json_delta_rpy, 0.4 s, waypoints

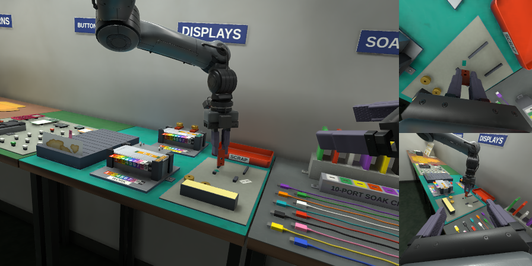R 173 -89 250, 69 68 -26, 72 -58 38, 94. L 464 158 76, 1 -10 -100, 54 -84 9, 21. Base. Camera -270 28 316, 93 26 -25, 29 -95 10

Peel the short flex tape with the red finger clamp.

{"right": {"position": {"x": -0.4, "y": -0.2, "z": 0.5}}, "left": {"position": {"x": 5.6, "y": -2.7, "z": -12.7}, "rotation": {"roll": 1.0, "pitch": 7.6, "yaw": 5.1}, "grip": 0.00}, "base": {"forward": 0.4, "left": 0.1, "turn_left": 0.0}}
